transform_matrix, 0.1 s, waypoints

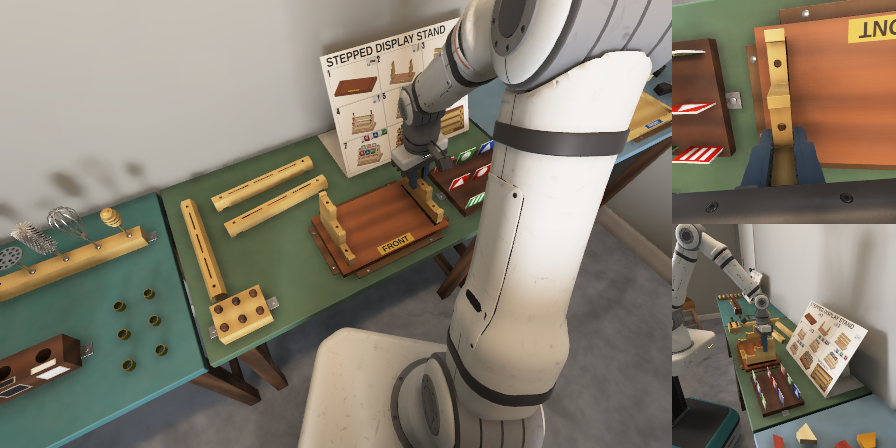R 527 63 89, 7 -16 -98, -61 77 -17, 16. Camera -7 162 673, 54 10 -83, 18 -98 0
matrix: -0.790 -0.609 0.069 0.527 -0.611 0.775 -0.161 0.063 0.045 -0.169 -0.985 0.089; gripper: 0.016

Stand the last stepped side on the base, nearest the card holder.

matrix: -0.790 -0.609 0.069 0.528 -0.611 0.775 -0.161 0.063 0.045 -0.169 -0.985 0.083; gripper: 0.000
